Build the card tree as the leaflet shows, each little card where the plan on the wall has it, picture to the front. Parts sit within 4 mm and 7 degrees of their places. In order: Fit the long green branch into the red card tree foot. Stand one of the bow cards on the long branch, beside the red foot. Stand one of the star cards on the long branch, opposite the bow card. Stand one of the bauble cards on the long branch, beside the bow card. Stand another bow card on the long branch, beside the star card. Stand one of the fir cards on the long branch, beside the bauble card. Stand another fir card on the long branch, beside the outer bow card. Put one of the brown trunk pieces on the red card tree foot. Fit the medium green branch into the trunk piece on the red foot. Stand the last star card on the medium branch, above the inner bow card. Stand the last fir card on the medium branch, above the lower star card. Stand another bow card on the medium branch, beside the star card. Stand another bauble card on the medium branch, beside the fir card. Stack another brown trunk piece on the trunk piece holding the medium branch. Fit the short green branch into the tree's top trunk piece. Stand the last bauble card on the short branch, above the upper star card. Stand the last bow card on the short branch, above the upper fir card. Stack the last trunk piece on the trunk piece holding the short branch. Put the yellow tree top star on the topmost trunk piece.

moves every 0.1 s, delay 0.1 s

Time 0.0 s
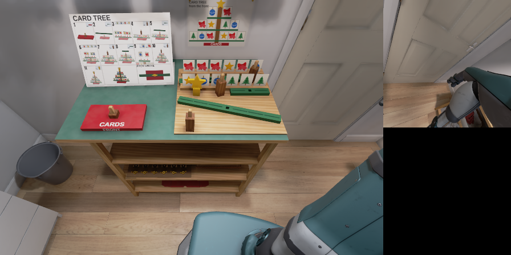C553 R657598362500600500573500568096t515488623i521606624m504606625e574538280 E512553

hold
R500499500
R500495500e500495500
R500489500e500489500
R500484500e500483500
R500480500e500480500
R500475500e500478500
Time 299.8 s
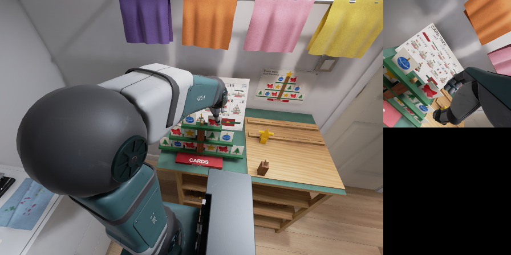C547 R524617378524597499517497598050t515515624i521580625m504579625e474530278 E420547

hold
R502500497
hold
hold
B497500500
B487500499
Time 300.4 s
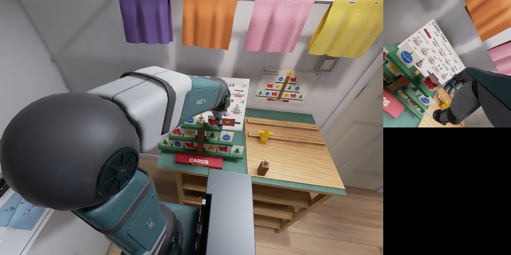C547 R525618374524597496519499598050t515515624i521580625m504579625e472530275 E420547

B473500497
B459500496
B449500496
B441500495
B437500494
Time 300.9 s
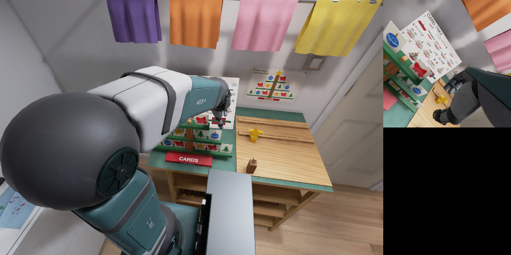C547 R525618374524597496519499598050t515515624i521580625m504579625e473530275 E420547

B437500494
B441500494
B447500494
B458500496
B470500497
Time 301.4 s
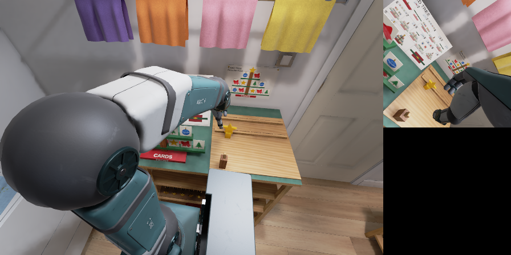C547 R525618374524597496519499598050t515515624i521580625m504579625e472530276 E420547

B485500499
hold
hold
hold
hold
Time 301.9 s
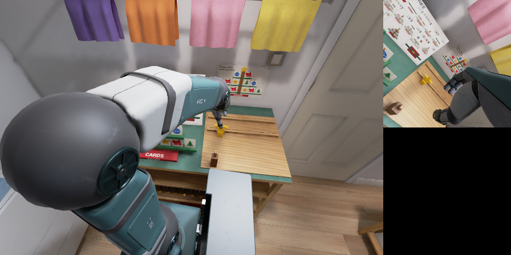C547 R525618374524597496519499598050t515515624i521580625m504579625e473530275 E420547

hold
hold
R499514500
R500529500
R500543500
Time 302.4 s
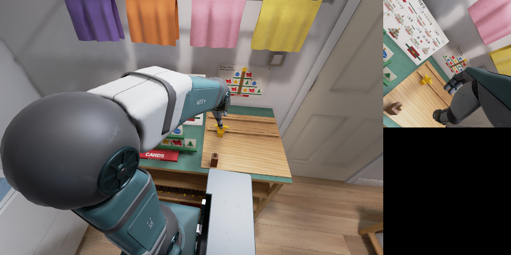C547 R525619374524597496519499598050t515515624i521580625m504579625e473530276 E420547

R499550500500501501500
R499554500
R499554500
R499551500500500500500
R499546500
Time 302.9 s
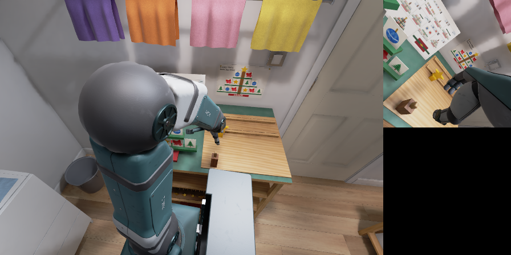C547 R525645374523597496520500598050t515515624i521580625m504579625e481531292 E420547

R499535500
R499524500500500500500
R499512500
hold
R500500500
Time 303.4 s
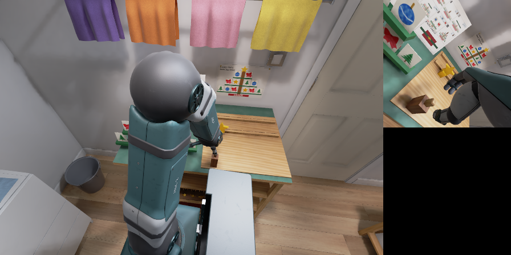C547 R525661374522597495520500598050t515515624i521580625m504579625e488535305 E420547

hold
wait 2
R500512499500501501500
R500526499
R500536500
R500538500
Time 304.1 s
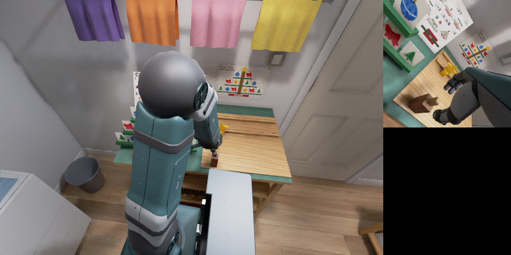C547 R525667374522597495521500598050t515515624i521580625m504579625e491537310 E420547

R500532499
R500522500
R500511500
hold
hold
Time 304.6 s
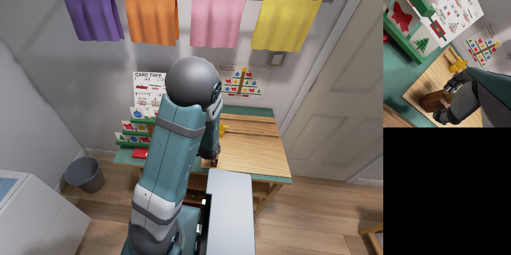C547 R525681373522597495521500598050t515515624i521580625m504579625e497545322 E420547

hold
Rt500505500i500495500m500495500
hold
Rt500505500i500495500m500495500
Rt500504500i500495500m500495500
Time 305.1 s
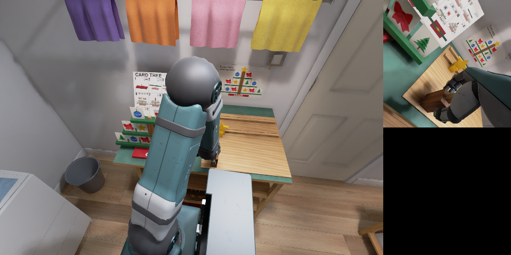C547 R525681373522597495521500598043t515518624i521576625m504576625e498545322 E420547

Rt500503500i500495500m500495500
Rt500503500i500495500m500495500
Rt500503500i500495500m500495500
Rt500504500i500495500m500495500
Rt500504500i500495500m500495500
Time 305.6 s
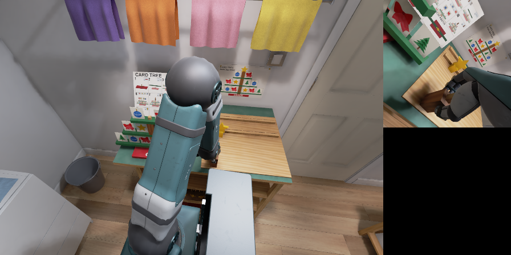C547 R525681373522597495521500598032t515522624i521569625m504569625e498545322 E420547

Rt500501500i500499500m500499500
Rt500508498i500496499m500498499
Rt501516496i500492497m500496498
R500498500t502520494i500488496m500494497
R499487500t501519495
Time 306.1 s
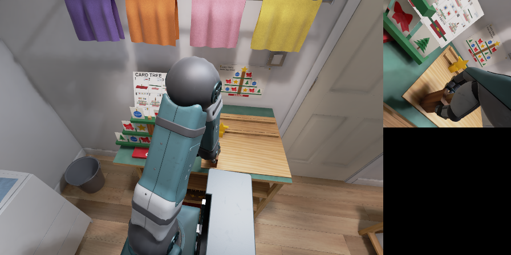C547 R525681373522597495521500598028t515524624i521566625m504567625e498545322 E420547

R498474500t501519495i499487497m501492498
R497461500
R497452500500499500500
R497448501
R496448501
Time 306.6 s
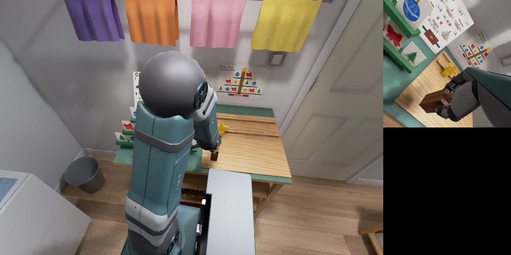C547 R524666373522597496520500598027t515525624i521566626m505566626e490537309 E420547

R496448501500499500500
R497448501
R497448501499499500500
R497448500
R497448501500499500500
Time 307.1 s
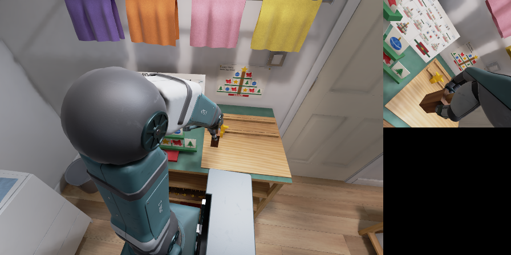C547 R522636374522597496518500598027t515525624i521566626m505566626e478531286 E420547

R496450501500499500500
R497460501
R498471501
R499485501
hold
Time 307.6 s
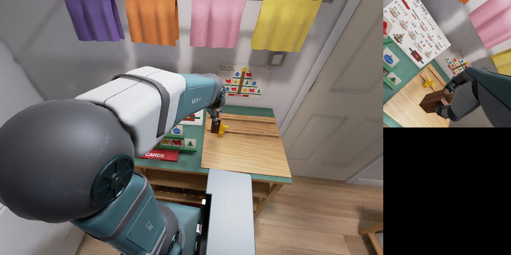C547 R520615374522598496517500599027t515525624i521566626m505566626e472531273 E420547

R500499500
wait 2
B506500500
B518500501
B531500502
B542500503
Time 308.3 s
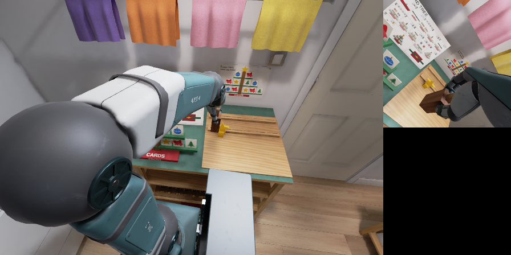C547 R520615374521598496517500599027t515525624i521566626m505566626e470531273 E420547

B552500504
B560500505
B565500505
B567500505
B566500505
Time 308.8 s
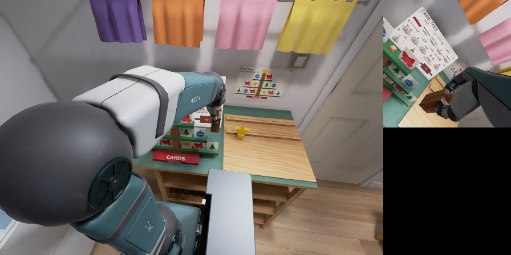C547 R520615374522598496517500599027t515525624i521566626m505566626e471531273 E420547

R501500500t502519495 B562501505
B557501505
B549500502
B539500500
B526500501
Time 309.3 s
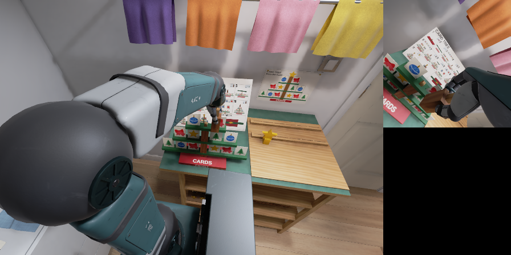C547 R520615374522597496517500599027t516524624i521566626m505566626e472531273 E420547

B513500502
hold
hold
hold
hold
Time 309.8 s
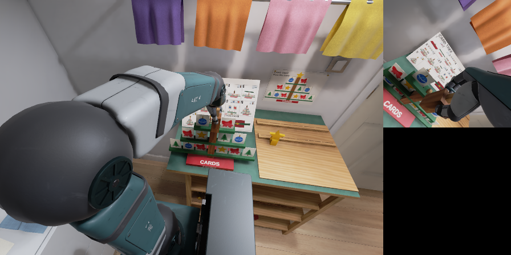C547 R520615374522598496517500599027t516524624i521566626m505566626e471531273 E420547

hold
hold
R500488500
R500478503500500500500
R501477516500499500500
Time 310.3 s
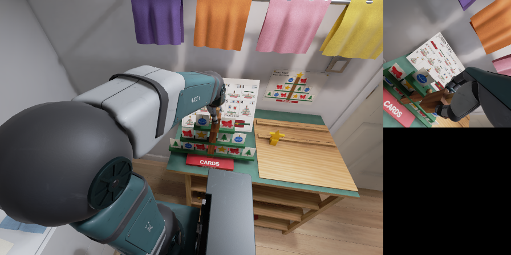C547 R520613374522598496517500599027t516524624i521566626m505566626e471531272 E420547

R503484529501498500500
R503504529501498500500
R501521520
R500525509500499500500
R500520503
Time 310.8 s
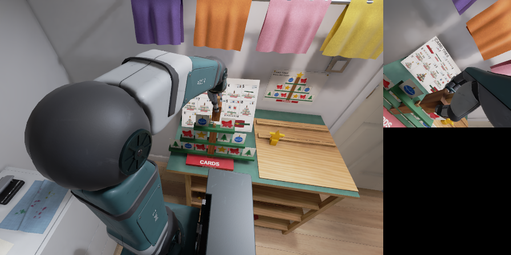C547 R521610385522598497514499599027t516524624i521566626m505566626e475530280 E420547

R499512500
R499506499
R500503499
R500501500
hold
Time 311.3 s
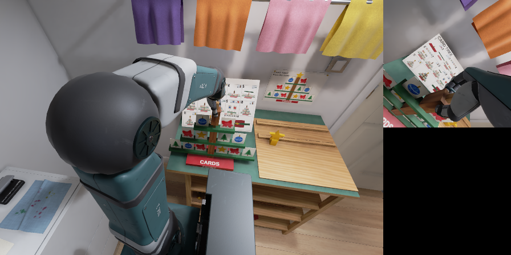C547 R521617385522598497514499599027t516524624i521566626m505566626e476530283 E420547

hold
hold
R500501500
R499503500501499499500
R499504500
R500504500500500500500
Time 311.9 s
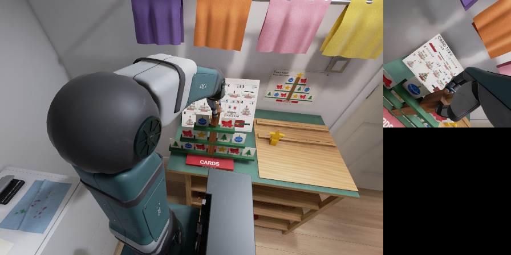C547 R521617385522597498513499599027t516524624i521566626m505566626e476530283 E420547

R500505500
R500505500
R500505500
R500506499
R500506500
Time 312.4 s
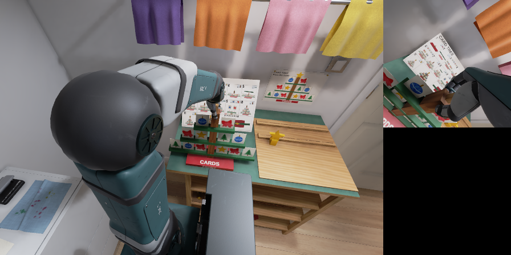C547 R521620386522597498513499599027t516524624i521566626m505566626e477530284 E420547

R500505500
R500505500
R500505500
R500503500
hold
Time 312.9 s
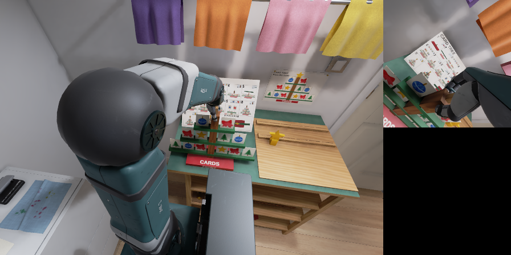C547 R521623385522597498513499599027t516524624i521566626m505566626e477531286 E420547

hold
hold
hold
Rt501509498i500494498m500496498
Rt500501500i500499500m500499500
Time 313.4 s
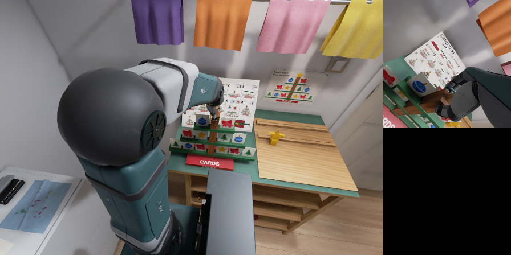C547 R521623385522597498513499599027t516524624i521566626m505566626e477531286 E420547

Rt500498500i500502500m500502500
Rt500496500i500504500m500505500
Rt500491500i500512500m500512500
hold
Rt500497500i500507500m500506500
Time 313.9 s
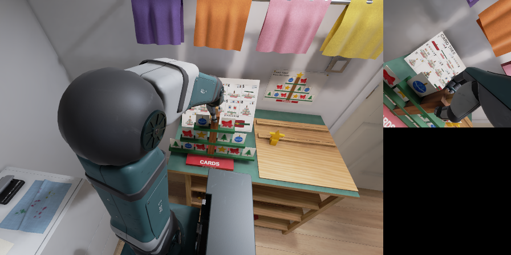C547 R521623385522597498513499599034t515521624i521569626m505570625e477531286 E420547

Ri500501500
R500493500
R500482500m500499500
R502477499501503502500
R506480499502509505500
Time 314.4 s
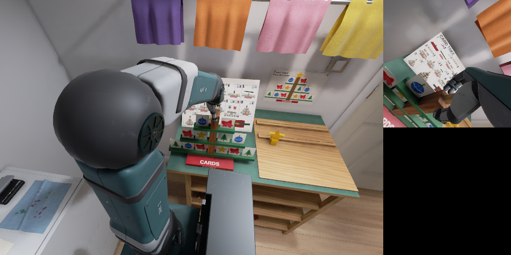C547 R521620385522597498513499599047t515516624i521577626m504578626e477530284 E420547

R510487499502513508500
R511494499502514509500
R512498498502514509500
R512499497502514508500
R511500497502513507500
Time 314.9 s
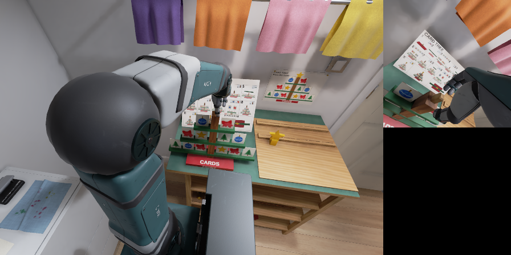C547 R525614385509600498534499594046t515516624i521577626m504577626e477530283 E420547

R509500498502510506500
R505501499501507504500
hold
R501500500
hold
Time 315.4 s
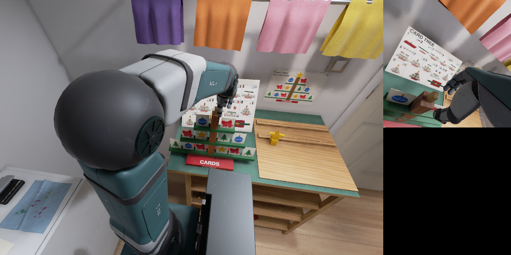C547 R528614384499600500549500587046t515516624i521577626m504577626e477530284 E420547

hold
B497500500
B488500500
B475500500
B462500499
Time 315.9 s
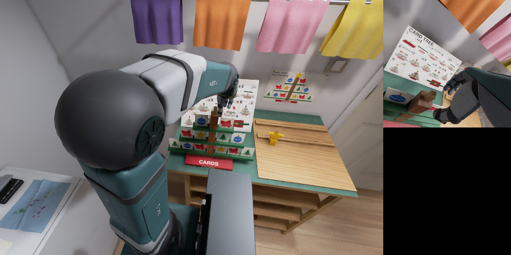C547 R528614384500600500549500587046t515516624i521577626m504577626e478531284 E420547

B451500499
B443500498
B438500498
B435500498
B435500499
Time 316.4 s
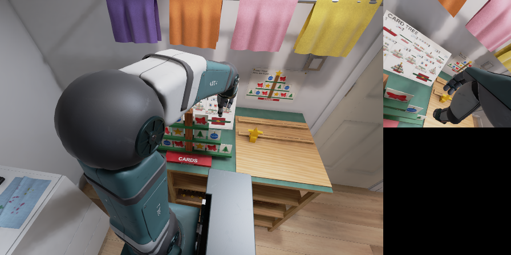C547 R528614384500600500549500587046t515516624i521577626m504577626e474530285 E420547

B438500499
B444500499
B454500499
B465500499
B478500499
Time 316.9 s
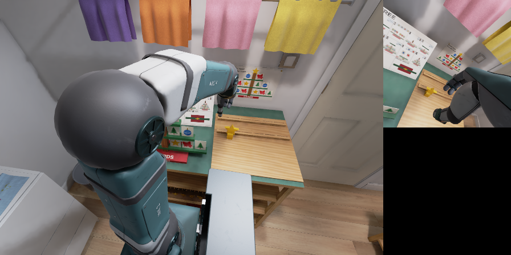C547 R528614384499600500549500587046t515516624i521577626m504577626e475530285 E420547

hold
hold
hold
hold
hold
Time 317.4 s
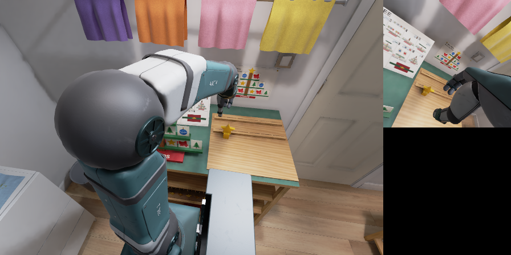C547 R528614384500600500549500587046t515516624i521577626m504577626e478531284 E420547

hold
hold
hold
hold
R504510508t500505500i500495500m500495500
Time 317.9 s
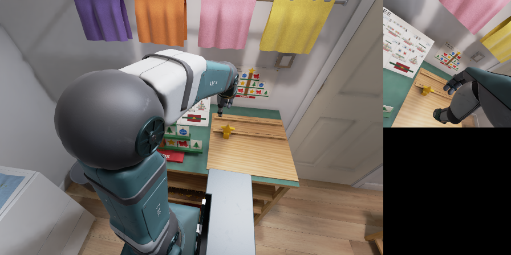C547 R528614384500600500549500587046t515516624i521577626m504577626e477530285 E420547

R508520516
R513530525
R516535529t500504499i500496499m500498499
R517539531t500501500i500499500
R517539531
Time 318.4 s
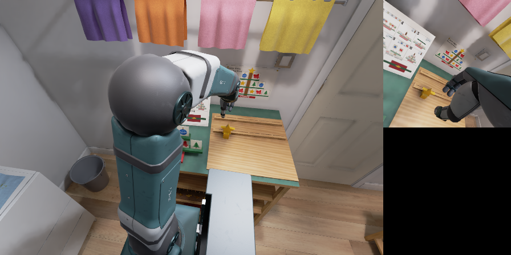C547 R533625393499600499549501587036t516521624i521572626m505572625e484533297 E420547

R517539531i500501500
R517539531m500501501
R517539532
R516539531
R515538528
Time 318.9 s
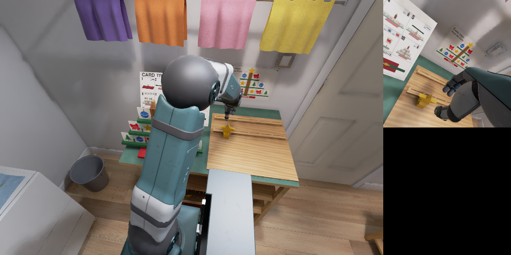C547 R543647411499600499548501587036t515521624i521572625m505573626e496543319 E420547

R512535523
R508527514
R503520506
R501510501
R500504500
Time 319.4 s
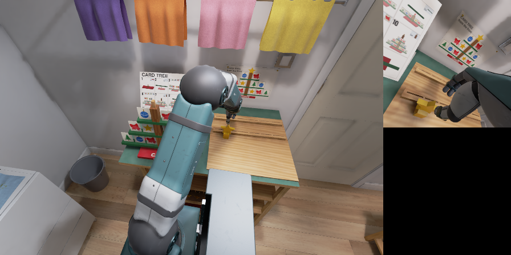C547 R547662419499600499548501587036t515521624i521572625m505573626e503554331 E420547

R500500500
hold
hold
hold
R499511500
R498523500
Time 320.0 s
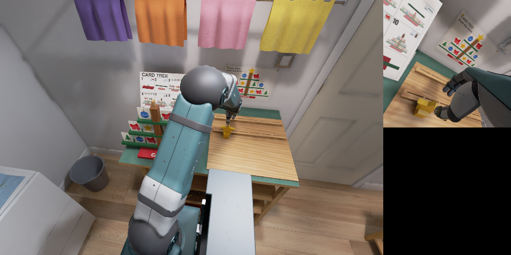C547 R547663419500600500549500587036t515521624i521572625m505573626e503555332 E420547

R498533501
R499535501
R499530500501500499500
R499521499
R499510499500500500500
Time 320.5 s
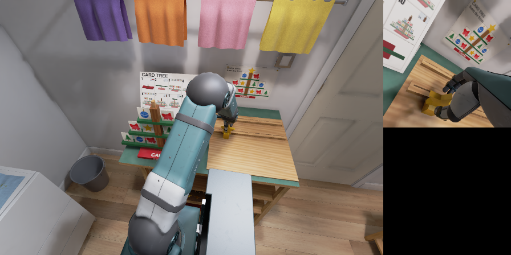C547 R546678419500600501548500588036t515521624i521572625m505573626e506562338 E420547

R500503500
hold
hold
Rt500505500i500495500m500494500
hold
Rm500494499
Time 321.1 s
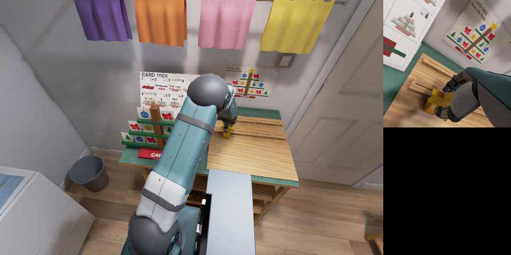C547 R546680419500600500548500588036t515522624i521572625m505572626e507563339 E420547

Rt500504500i500495500m500494499
Rm500495500
Rt499504500i500495500m500496500
Rt499504500i500495500m500496500
Rt500504500i500495500m500495500
